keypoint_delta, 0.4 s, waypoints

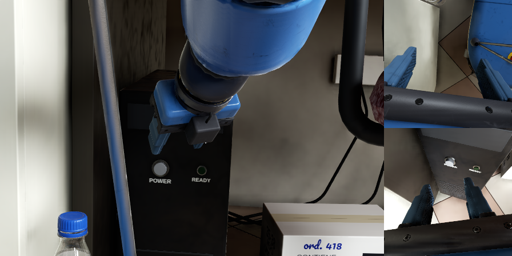R -15 153 730, -23 62 75, 93 -9 36, 49. L -270 60 477, 11 99 7, -16 9 -98, 94. Camera 524, 1 19 98, 100 -4 0

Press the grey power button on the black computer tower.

R505480486458505484541496517 L500500500
